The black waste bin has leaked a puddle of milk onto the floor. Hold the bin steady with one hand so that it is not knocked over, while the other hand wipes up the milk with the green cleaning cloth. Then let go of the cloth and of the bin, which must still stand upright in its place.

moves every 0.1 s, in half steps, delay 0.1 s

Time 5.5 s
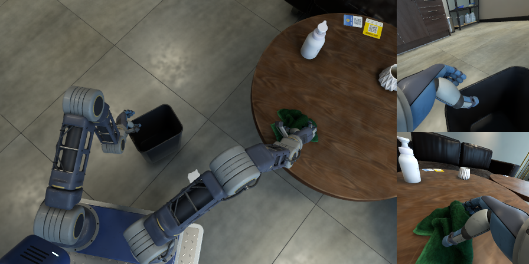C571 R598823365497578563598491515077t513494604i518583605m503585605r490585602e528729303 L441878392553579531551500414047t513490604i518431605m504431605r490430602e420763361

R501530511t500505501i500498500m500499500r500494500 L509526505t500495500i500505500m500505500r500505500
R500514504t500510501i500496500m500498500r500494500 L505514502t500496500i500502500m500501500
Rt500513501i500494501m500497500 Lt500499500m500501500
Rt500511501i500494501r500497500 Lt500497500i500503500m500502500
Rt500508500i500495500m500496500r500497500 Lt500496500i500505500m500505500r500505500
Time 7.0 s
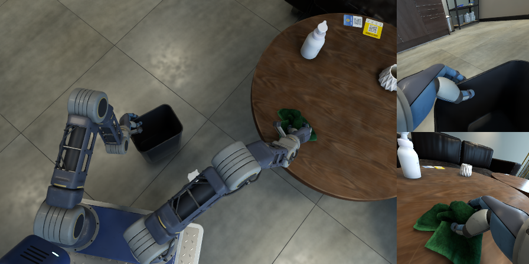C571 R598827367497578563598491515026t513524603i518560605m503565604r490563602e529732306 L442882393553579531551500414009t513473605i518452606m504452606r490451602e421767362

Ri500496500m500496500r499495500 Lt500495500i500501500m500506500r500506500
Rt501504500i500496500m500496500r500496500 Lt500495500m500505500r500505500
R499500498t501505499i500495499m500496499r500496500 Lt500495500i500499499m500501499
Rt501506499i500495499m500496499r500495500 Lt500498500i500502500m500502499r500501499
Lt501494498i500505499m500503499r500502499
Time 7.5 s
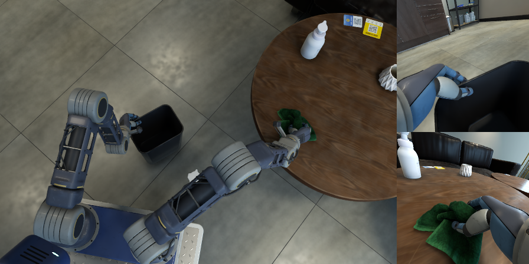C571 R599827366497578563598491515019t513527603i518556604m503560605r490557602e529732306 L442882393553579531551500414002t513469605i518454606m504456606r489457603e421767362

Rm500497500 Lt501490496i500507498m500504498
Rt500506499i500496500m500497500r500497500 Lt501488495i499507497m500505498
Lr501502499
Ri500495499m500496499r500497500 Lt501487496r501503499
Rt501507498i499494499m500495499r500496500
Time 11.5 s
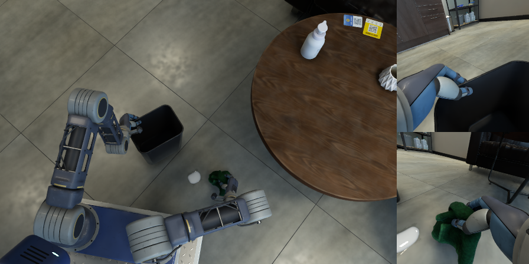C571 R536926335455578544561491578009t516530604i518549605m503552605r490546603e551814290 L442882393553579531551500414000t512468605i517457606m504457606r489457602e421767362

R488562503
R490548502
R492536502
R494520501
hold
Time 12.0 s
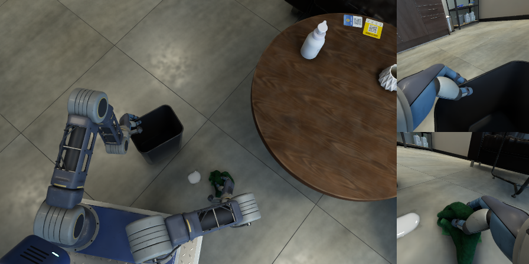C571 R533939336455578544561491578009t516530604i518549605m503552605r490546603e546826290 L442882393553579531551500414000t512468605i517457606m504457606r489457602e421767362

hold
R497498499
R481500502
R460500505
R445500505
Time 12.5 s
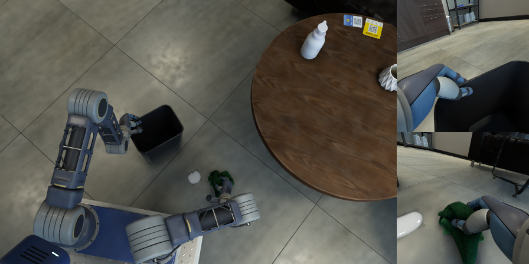C571 R529939337455578544561491578009t516530604i518549605m503552605r490546603e545827290 L442882393553579531551500414000t512468605i517457606m504457606r489457602e421767362

R441500505
R439500506
R437502507
R435502508
R438500509
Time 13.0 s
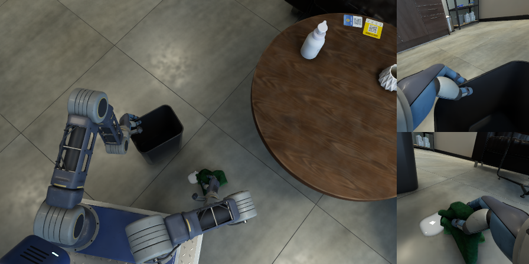C571 R513939338456578544561491578009t516530604i518549605m503552605r490546602e542830293 L442882393553579531551500414000t512468605i517457606m504457606r489457602e421767362

R436500510
R436502510 Lt501487495i500505498r500501500
R437502512
R437500512
R444502517
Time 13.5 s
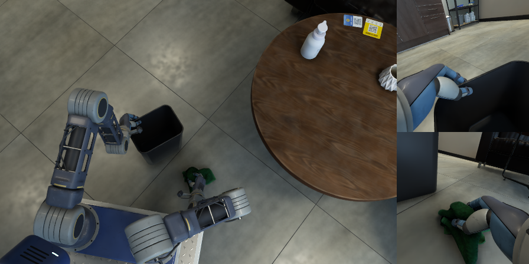C571 R497939341456578544561491578009t516530604i518549605m503552604r490546602e538834296 L442882393553579531551500414000t512468605i517457606m504457606r489457603e421767362

R459502526
R486500531
R512500530
R541500516
R560500501
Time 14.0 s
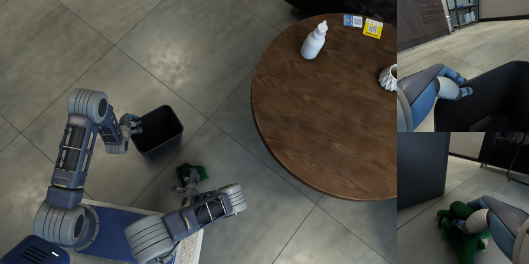C571 R496939348455578544561491579009t516530604i518549605m503552604r490544602e537834299 L442882393553579531551500414000t512468605i517457606m504457606r489457603e421767362

R566500491
R567500487 Lr501502499
R569500488
R569500488
R567496487
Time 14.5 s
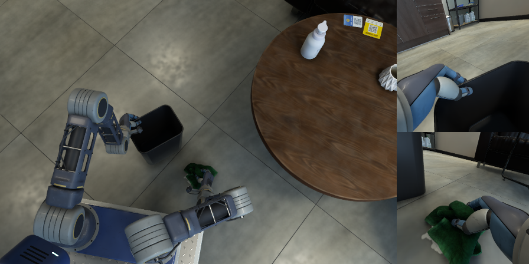C571 R513939345455578544561491579009t516530604i518549605m503552604r490544602e541830296 L442882393553579531551500414000t512468605i517457606m504457606r490457603e421767362

R563490484
R554472479
R544452475t502536479
R533436471
R526424470
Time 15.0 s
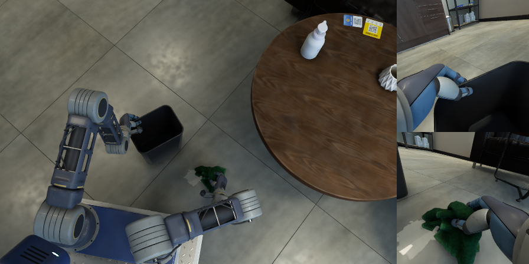C571 R526930339455578544561491578009t516530604i518549605m503552605r490546603e549819292 L442882393553579531550500414000t512468605i517457605m504457606r490457603e421767362

R525418469
R523420469i499479490m501488495
R521432473
R515446480
R508468488
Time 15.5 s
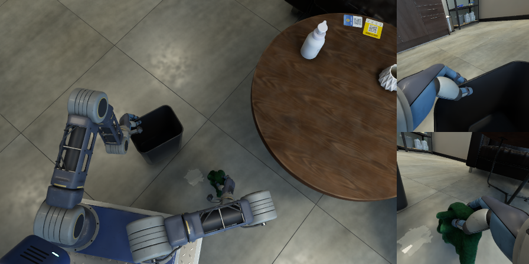C571 R532911332455578544561491578009t515530604i516549605m502552605r490546603e555800287 L442882393553579531551500414000t512468605i517457605m504457606r490457603e421767362

hold
R500498500
hold
hold
hold
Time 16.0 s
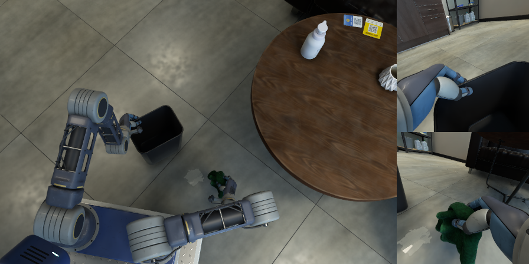C571 R533909331455578544561491578009t515530604i516549605m502552605r490546603e556798287 L442882393553579531550500414000t512468605i517457605m504457606r490457603e421767362

hold
R502472499
R505444497
R509420496
R508404494
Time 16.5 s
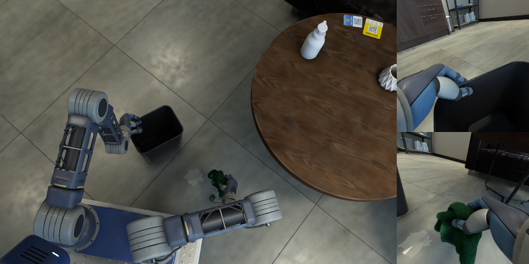C571 R534899331455578544561491578009t515530604i516549605m502552605r490546603e557788286 L442882393553579531550500414000t512468605i517457605m504457606r490457603e421767362

R511394495501502502500
R511390495
R510388493
R510388493498500501500
R511388495
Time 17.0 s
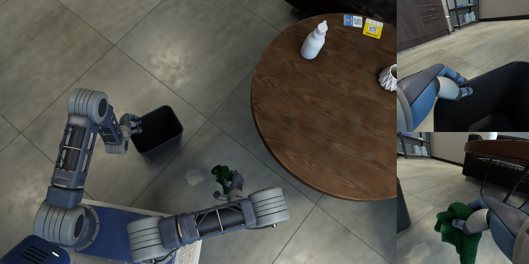C571 R537869329455578544562492578009t515530604i516549605m502552605r490546603e553757283 L442882393553579531550500414000t512468605i517457605m504457606r490457603e421767362

R511390495500502500500
R511390495
R510390493
R512388492 Lt502486495i500504498
R513388494
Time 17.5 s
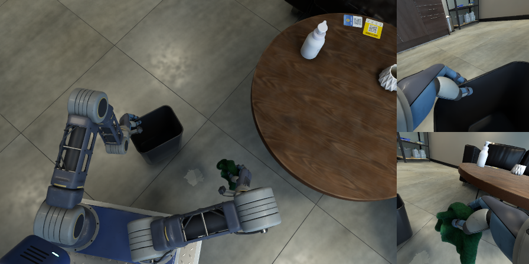C571 R540839327456578545563491577009t515530604i516549605m502552605r490546603e537727276 L442882393553579531550500414000t513468605i517457605m504457606r490457603e421767362

R514390498501502502500
R521392503501506502500
R535398513500512500500
R548408524500518500500
R561428538501522502500
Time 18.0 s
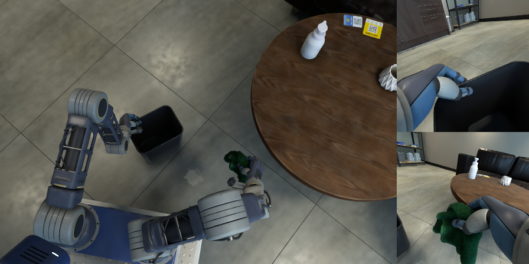C571 R548811330460578548570492571009t515530604i516550605m502553605r490546603e515707272 L442882393553579531550500414000t513468605i518457605m504457606r490457603e421767362

R575448549500528500500
R583470556500534500500r500499499
R586486562502536499500
R584496563502534499500
R584500563500534500500m502486494
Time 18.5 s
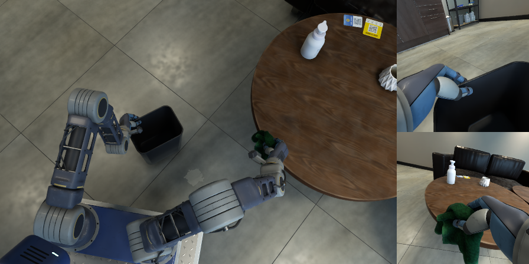C571 R574804348478578559589492545009t512531603i516550605m502555606r489547603e516709279 L442882393553579531550500414000t513468605i518457605m504457606r490457603e421767362

R584504563500536500500
R581510560500534500500
R568522548500528500500t506534480
R553534537499522498500m500484493
R539546528499516498500
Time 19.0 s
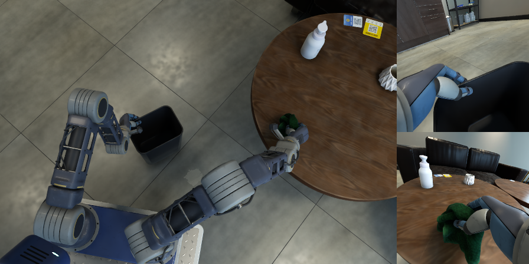C571 R591809361492578562597492522009t511532603i516551605m504556607r489547603e523718292 L442882393553579531550500414000t513468605i518457605m504457606r490457603e421767362

R530554521499510498500
R523558516500508500500
R519558513500506500500
R516550510
R510536508502504499500
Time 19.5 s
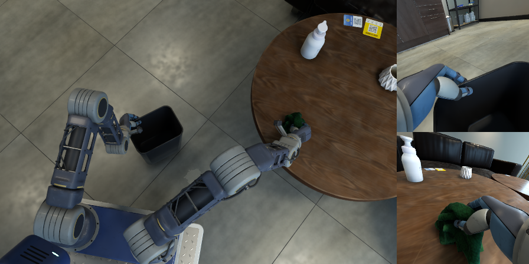C571 R598824366496578563598492516009t511532603i516551605m503556607r489548603e529730303 L442882393553579531550500414000t513468605i518457605m504457606r490457603e421767362

R506518504
hold
hold
hold
hold
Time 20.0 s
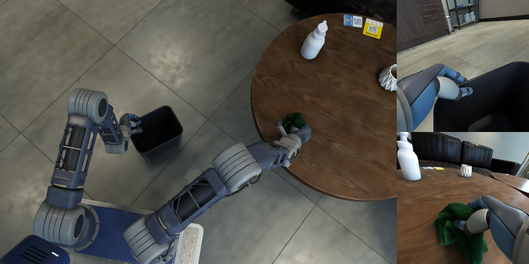C571 R599826367497577563599492515009t511532603i516551605m503556607r489547603e530732305 L442882393553579531550500414000t513468605i518457605m504457606r490457603e421767362

R500498500
hold
R499500498
hold
R500498500
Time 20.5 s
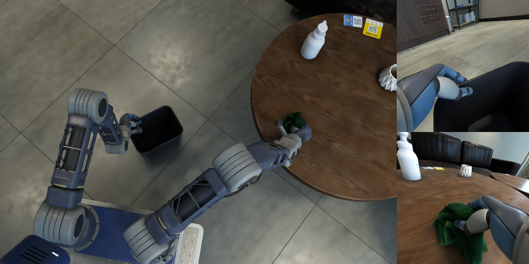C571 R599825367497577563599492515009t511532603i516551605m503556607r489547603e530732304 L442882393553579531550500414000t513468605i518457605m504457606r490457603e421767362

R500498500 Lt502486495i500503499m500505497
hold
hold
Rt507533481 Lt502490496i499502499m500504498r500502499
Rt505523489i501485494m500489495r500502500 Lt501497499i500501500m500501500r500501500
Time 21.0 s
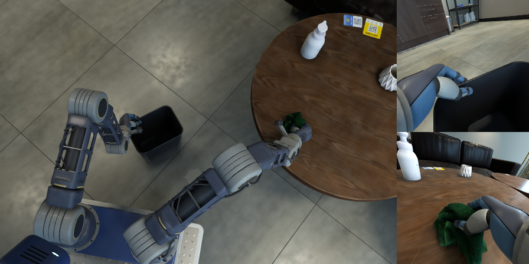C571 R599825367497577563599492515009t511532603i516551605m503556607r489547603e530732304 L442882393553579531550500414000t513468605i518456605m504457606r490457603e421767362

Rt503503498i501499498m500498497r500509500 Lt500501500i500499500m500499500r500499500
Rt502487502i501509500m500505499r501510499 Lt500503500i500497500m500497500r500497500
Rt501485502i499510500m500505499r501509499 Lt500505500i500495500m500495500r500495500
Rt500485501i500510500m500504499r500509500 Lt500512499i500488500m500488499r501489500
Rt499489500i500505500r500505500 Lt500508500m500488499r500492499
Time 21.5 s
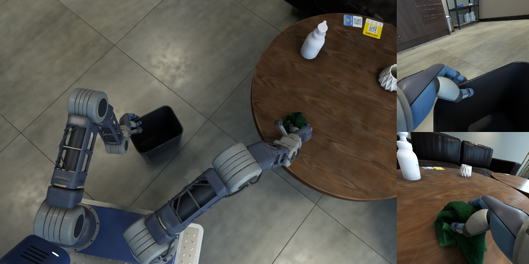C571 R599826367497578563599492515030t513518605i518561605m503561605r490559602e530732305 L442882393553579531551500414011t513474605i518451605m504451606r490451603e421767362

Ri500501500 Lt500504500r500492499
Rt499500500i500499500 Lm500497500r500495500
Rt500504500r500497500
Rt501510499i500497499m500499500r500496500
Rt501514498i500494499m500497500
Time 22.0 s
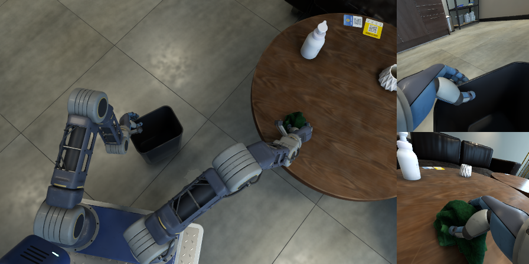C571 R599825367497578563599492515032t513517604i518562605m503562605r490559602e530732305 L442882393553579531551500414023t513479605i518443605m504443605r490443602e421767362

R499496498t501514497i500494499 L500496500t500505500i500494500m500495500r500495500
R497488495t500504499i500499500m500501500r500503501 L497486497t500511500i500488500m500488500r500489500
R498476490t499488501i500510501m500509500r500511501 L491472495
R500456485t499479502i500516501m500513501r500512500 L485454491
R501438478t499481501m500511500r500512499 L478442486t500503500m500498500
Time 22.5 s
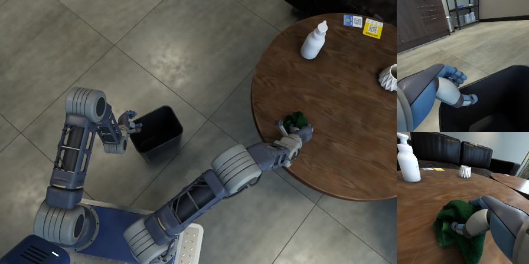C571 R599820365497577563599492515038t513516604i518566606m503568605r490567603e528728301 L440876392553579531551500414044t513488605i518432605m503432605r490432602e419761361

R501428460m500506500 L467432482
R502426446t500495500 L459426477
R503428439i500501500 L457424474
R503432439r500501500 L459428473
R501442445 L463440477
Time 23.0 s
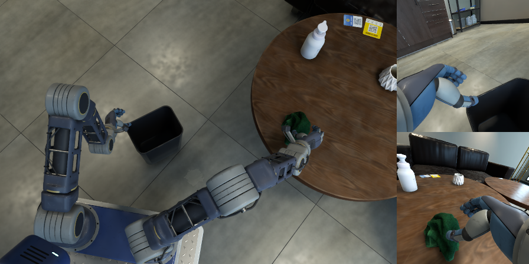C571 R600801351497577563599492515057t512505605i518573605m503574605r490574602e524716283 L430857386553579531551500414046t513490605i518432605m503431605r490432602e411741354

R500454456 L470452483
R500474476500500500500 L482472491
hold
hold
hold
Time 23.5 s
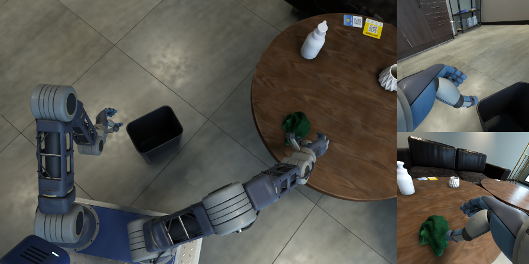C571 R600795345497578563599492515057t512505605i518573605m503574605r490574602e522713276 L426850383553579531551500414046t513490605i518432605m503431605r490432602e407735350

hold
hold
hold
L500500500
hold
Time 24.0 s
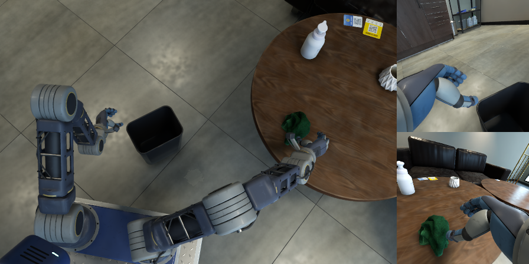C571 R600795346497578563599492515057t512505605i518573605m503574605r490574602e522713276 L426850384553579531551500414046t513490605i518432605m503431605r490432602e407735351

hold
L500498500
hold
hold
hold
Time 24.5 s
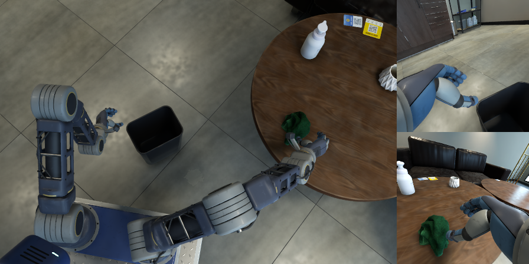C571 R600795346497578563599492515057t512505605i518573605m503574605r490574602e522713276 L426851384553579531551500414046t513490605i518432605m503431605r490432602e407735351

hold
hold
hold
hold
hold
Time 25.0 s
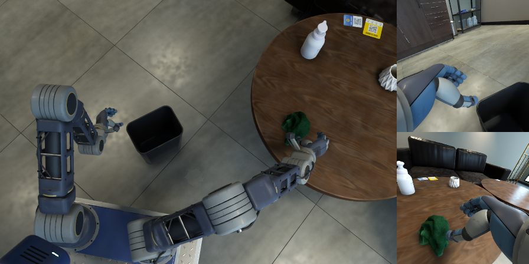C571 R600795346497578563599492515057t512505605i518573605m503574605r490574602e522713276 L426851384553579531551500414046t513490605i518432605m503431605r490432602e407735351

hold
hold
hold
hold
hold
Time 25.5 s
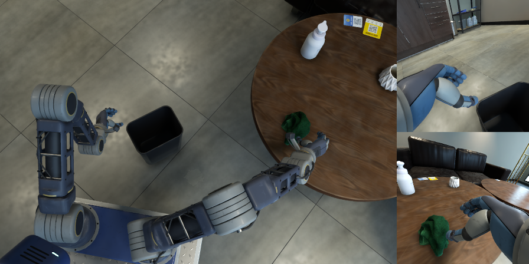C571 R600795346497578563599492515057t512505605i518573605m503574605r490574602e522713276 L426851384553579531551500414046t513490605i518432605m503431605r490432602e407735351

done
